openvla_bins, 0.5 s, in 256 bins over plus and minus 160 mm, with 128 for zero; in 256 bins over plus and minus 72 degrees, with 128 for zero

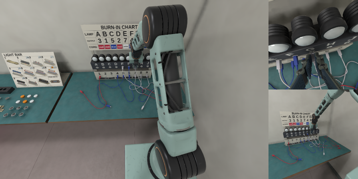R 10 -198 868, -2 19 98, 100 -4 2, 11. Camera 708, 0 -64 -77

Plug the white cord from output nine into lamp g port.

128 122 132 128 128 128 10
